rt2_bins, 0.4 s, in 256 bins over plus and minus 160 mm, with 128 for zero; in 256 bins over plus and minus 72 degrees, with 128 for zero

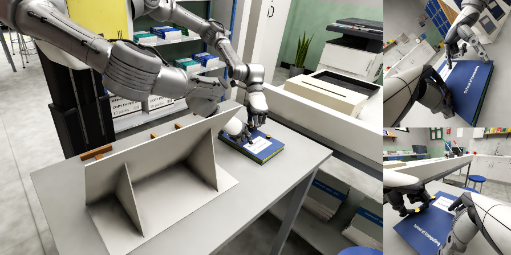R 565 208 38, -1 53 -85, 100 -1 -2, 73, tips 9 -12 132, 17 108 135, 7 47 81, -11 43 72. L 587 311 28, 6 -7 -100, -68 73 -9, 4, tips 17 -35 121, 19 -63 123, 7 -48 68, -11 -47 60. Base. Camera 832 -529 565, -46 70 -55, 82 57 4

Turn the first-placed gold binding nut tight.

0 128 128 128 128 128 128 111 128 128 128 128 128 128 128 128 128 128 128 128 128 128 128 128 128 125 255 128 131 130 127 125 130 128 128 128 128 128 128 128 128 128
